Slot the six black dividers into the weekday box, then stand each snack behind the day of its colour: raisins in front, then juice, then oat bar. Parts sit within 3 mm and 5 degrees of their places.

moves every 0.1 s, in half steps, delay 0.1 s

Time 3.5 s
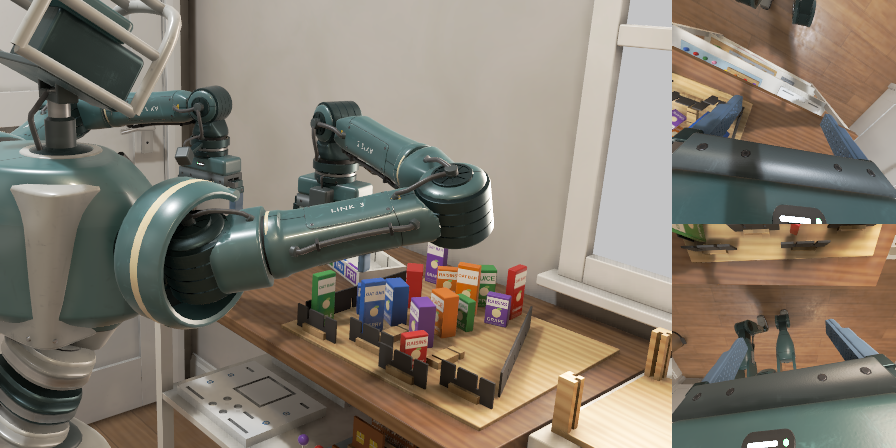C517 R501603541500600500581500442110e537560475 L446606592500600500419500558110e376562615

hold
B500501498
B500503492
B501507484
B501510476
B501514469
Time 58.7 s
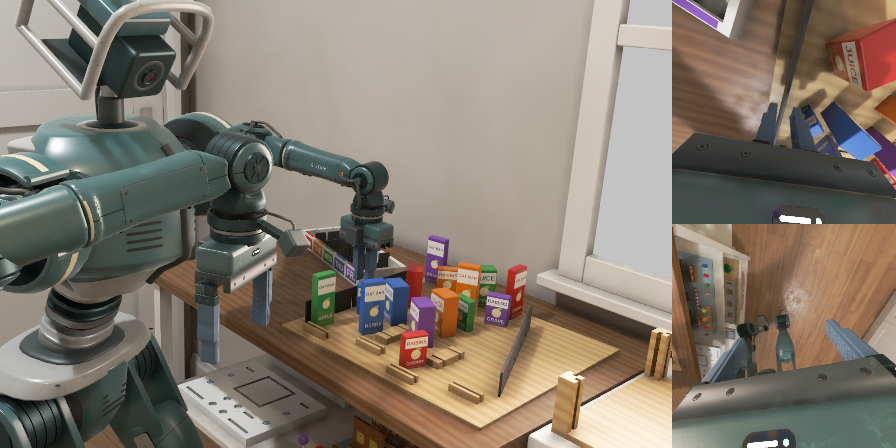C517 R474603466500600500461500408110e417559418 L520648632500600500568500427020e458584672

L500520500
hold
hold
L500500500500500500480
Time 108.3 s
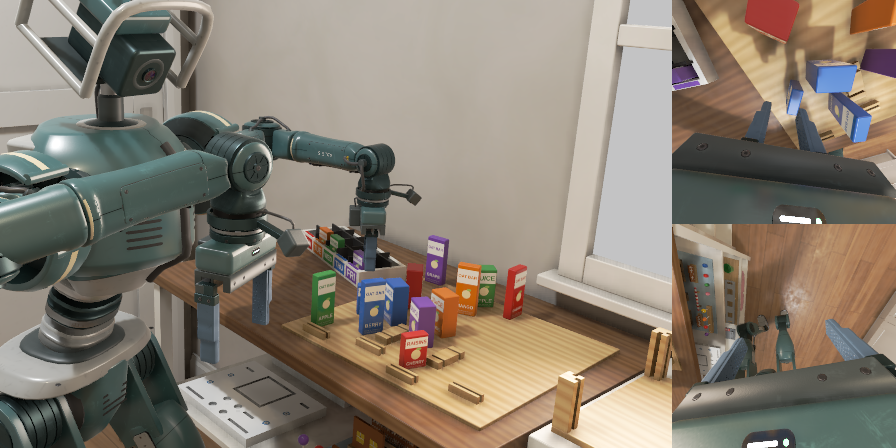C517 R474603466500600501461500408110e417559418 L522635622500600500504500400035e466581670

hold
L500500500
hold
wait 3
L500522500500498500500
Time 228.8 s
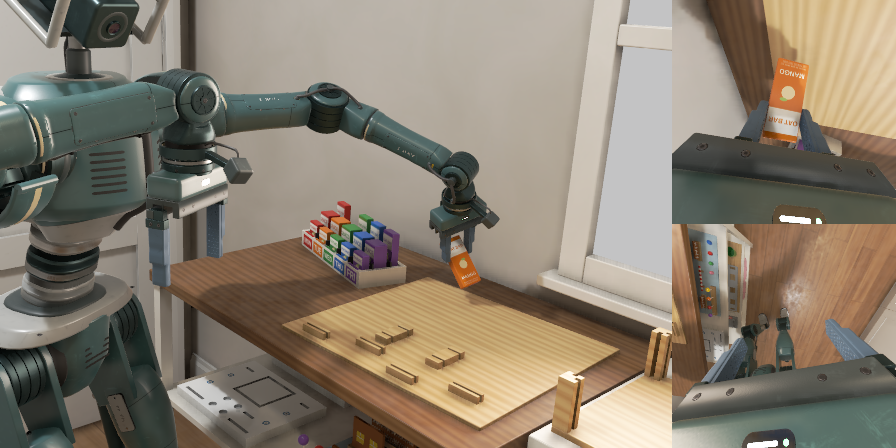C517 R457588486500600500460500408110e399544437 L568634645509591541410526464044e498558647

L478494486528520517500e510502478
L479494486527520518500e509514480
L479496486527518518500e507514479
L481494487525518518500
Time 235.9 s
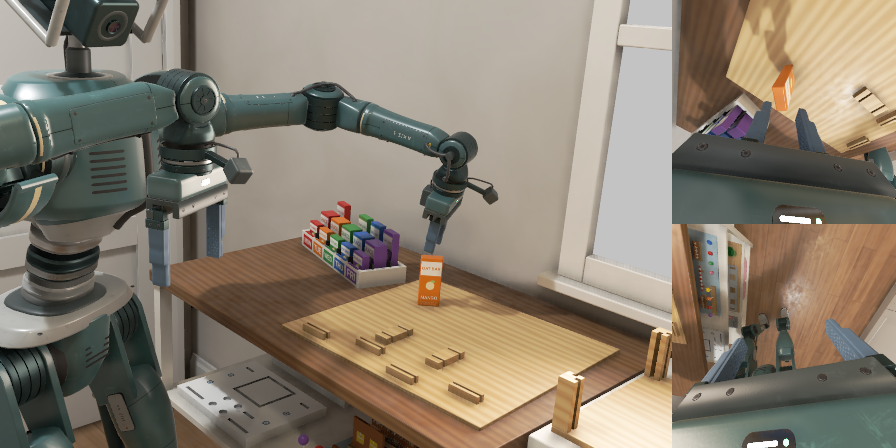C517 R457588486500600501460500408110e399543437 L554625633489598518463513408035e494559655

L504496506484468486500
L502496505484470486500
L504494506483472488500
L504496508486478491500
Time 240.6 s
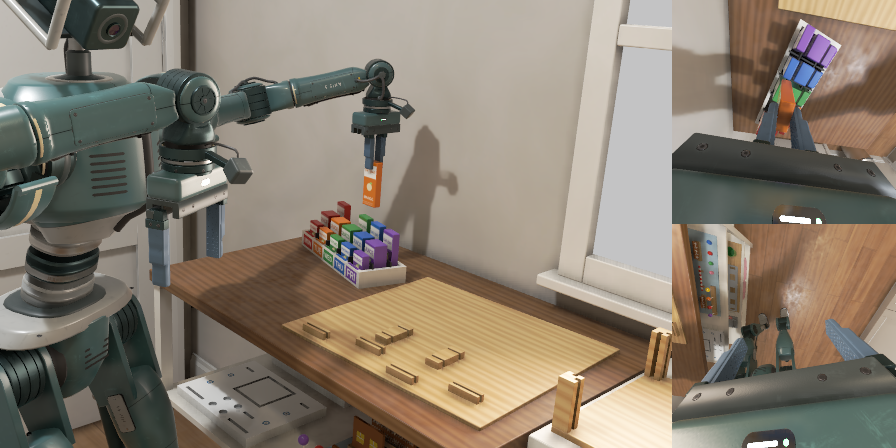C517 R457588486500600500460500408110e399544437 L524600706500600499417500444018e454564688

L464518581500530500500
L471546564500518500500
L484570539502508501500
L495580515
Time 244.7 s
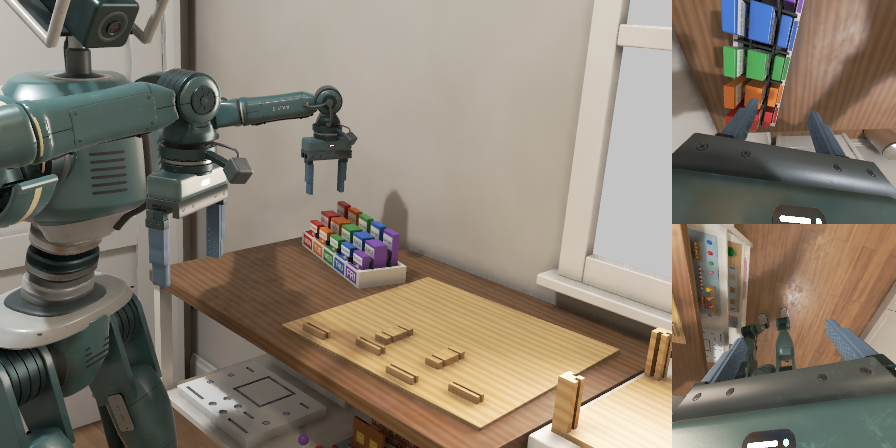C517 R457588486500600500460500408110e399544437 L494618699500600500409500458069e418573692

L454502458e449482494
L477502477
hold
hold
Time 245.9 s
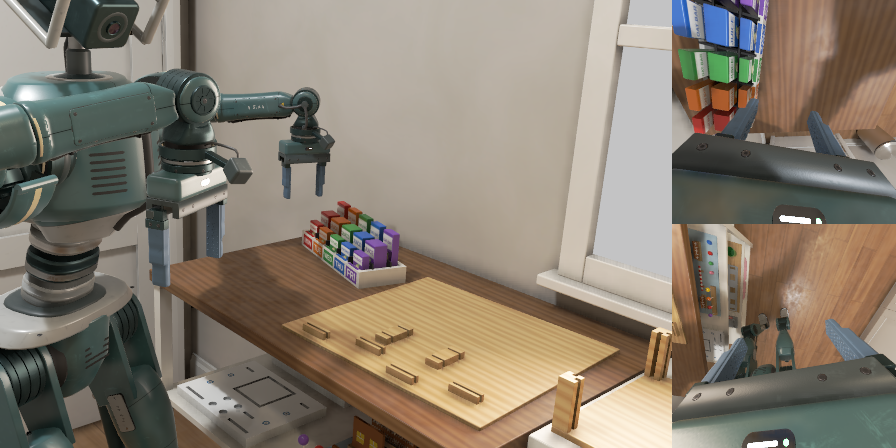C517 R457588486500600500460500408110e399544437 L486618692500600499409500458069e411571691

hold
hold
hold
hold
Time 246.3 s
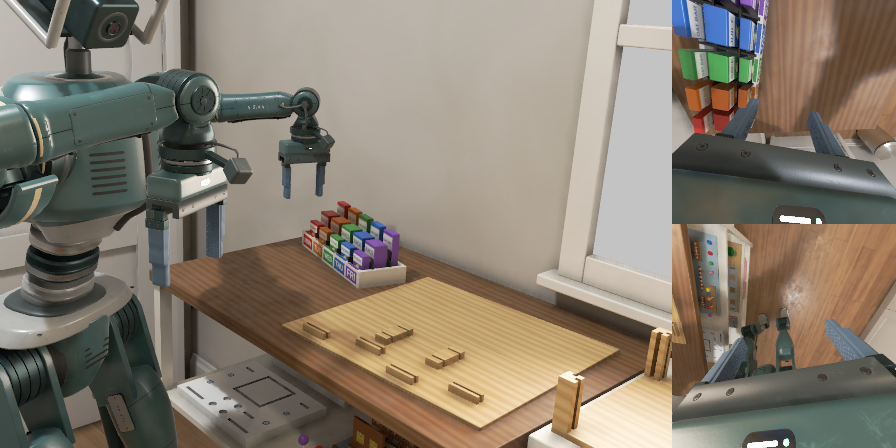C517 R457588486500600500460500408110e399544437 L486618692500600499409500458069e411571691

done
